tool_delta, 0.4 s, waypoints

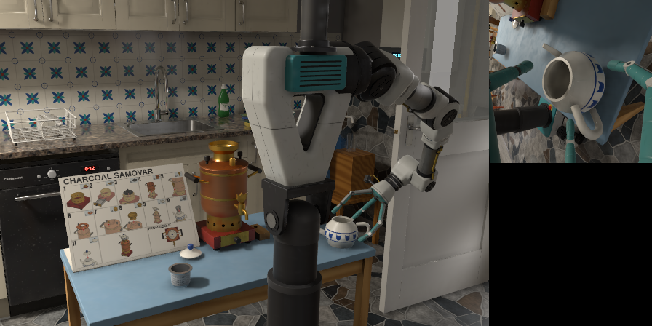R 363 630 1584, -73 67 -16, 65 75 14, 134, tips 0 -73 199, 64 36 200, -63 36 200. Base. Camera 698, 0 25 97, 100 -1 0

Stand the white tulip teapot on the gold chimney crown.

R500508530500500500501t500500500i500500500m500500500 B500500500
